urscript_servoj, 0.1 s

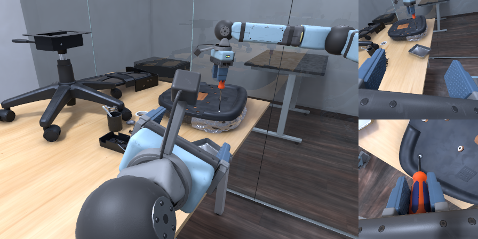R joints 98 54 -95 77 95 -91 154, 690 -478 233, 2 2 -100, 75 -66 0, 29. L joints 24 23 -2 127 -86 72 -49, 481 180 319, 21 -97 -7, -91 -17 -38, 94. Torso joints 190. Camera 338 455 492, 45 -79 -42, -86 -50 2
servoj([1.7090, 0.9474, -1.6637, 1.3379, 1.6596, -1.5823, 2.6806]) # right
rq_move(176) # right
servoj([0.4198, 0.4070, -0.0390, 2.2232, -1.4939, 1.2536, -0.8627]) # left
rq_move(0) # left
set_torso([0.190])

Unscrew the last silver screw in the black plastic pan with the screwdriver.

servoj([1.7108, 0.9431, -1.6672, 1.3314, 1.6535, -1.5905, 2.6780]) # right
rq_move(201) # right
